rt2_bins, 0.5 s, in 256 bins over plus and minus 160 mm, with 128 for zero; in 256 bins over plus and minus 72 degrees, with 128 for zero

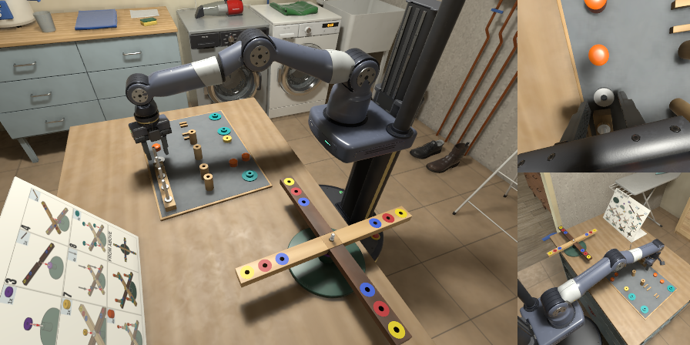R 742 -36 42, 0 0 -100, -98 -22 0, 45. Base. Camera 696 766 636, -27 -69 -67, -94 34 2

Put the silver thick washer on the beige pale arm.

0 127 129 120 128 128 128 150 128 128 128
